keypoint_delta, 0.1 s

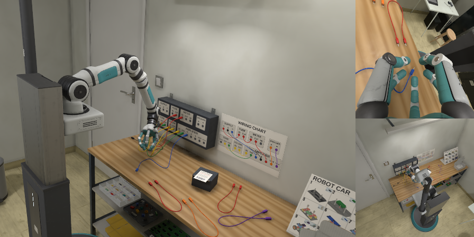R -121 772 1589, -7 64 -77, -93 24 29, 42, tips 0 -29 146, 28 -9 146, 17 23 147, -17 23 147, -27 -9 147. Base. Camera 1688, 3 34 94, 100 -9 0

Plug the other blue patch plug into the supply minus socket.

R503508497491501497485502507t500501500i500500500m500500500r500500500l500500500 B500500500
